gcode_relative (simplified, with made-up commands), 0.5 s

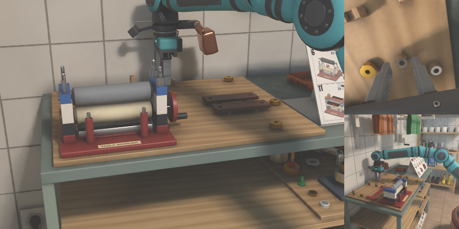R 1021 195 808, 0 0 -100, 98 -18 0, 32. Camera -106 592 1149, 88 -32 -35, -35 -94 -1

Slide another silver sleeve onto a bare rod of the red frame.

G91 G1 X0.0 Y0.1 Z-10.6
